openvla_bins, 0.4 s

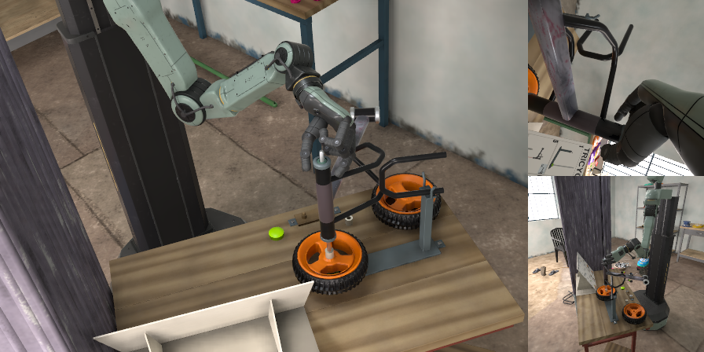R 123 -20 1396, -26 92 -29, 93 16 -34, 31, tips 19 21 149, 19 91 150, 8 52 90, -14 49 79. Base. Camera 1959, -12 -75 -66

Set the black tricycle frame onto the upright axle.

127 130 130 121 84 87 69 128 128 128 128 128 128 128 128 128 128 128 128 128 128 128
